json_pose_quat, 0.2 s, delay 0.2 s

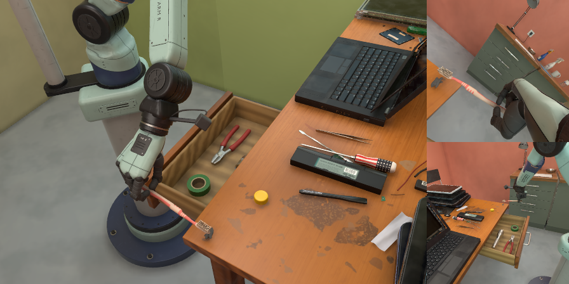R 75 -527 814, -13 -6 -99, -67 -73 13, 0, tips 19 36 107, 19 55 108, 6 45 63, -10 43 56, -22 41 51. Camera 173 -1063 1447, 7 71 -70, 98 -20 -10
{"arm": {"position": [0.075, -0.527, 0.814], "rotation": [0.052, 0.930, -0.361, -0.048], "gripper": 0.000, "thumb": [0.019, 0.036, 0.107], "index": [0.019, 0.055, 0.108], "middle": [0.006, 0.045, 0.063], "ring": [-0.010, 0.043, 0.056], "little": [-0.022, 0.041, 0.051]}}

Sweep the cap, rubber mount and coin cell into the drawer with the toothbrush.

{"arm": {"position": [0.072, -0.529, 0.814], "rotation": [0.050, 0.919, -0.387, -0.056], "thumb": [0.021, 0.055, 0.094], "index": [0.022, 0.038, 0.095], "ring": [-0.010, 0.042, 0.057]}}
